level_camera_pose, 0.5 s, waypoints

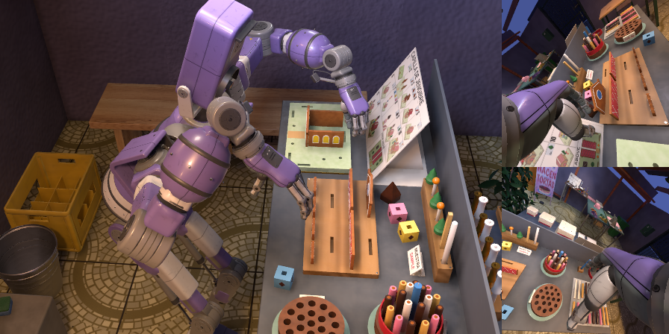R 34 887 896, 0 100 0, 92 0 -40, 96, tips 15 -12 123, 21 106 124, 4 106 125, -13 107 122. L 277 1172 1483, 10 99 2, -43 2 90, 24, tips 15 -27 125, 24 -66 126, 6 -66 126, -10 -40 66. Base. Camera 2171, -2 66 75, 100 3 0
R508722474500600500592500460096t500500500i500500500m500500500r500500500 L569793621510599502457502590024t500500500i500500500m500500500r500500500 B500500500

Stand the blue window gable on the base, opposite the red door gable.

L572793613517599496514502599025
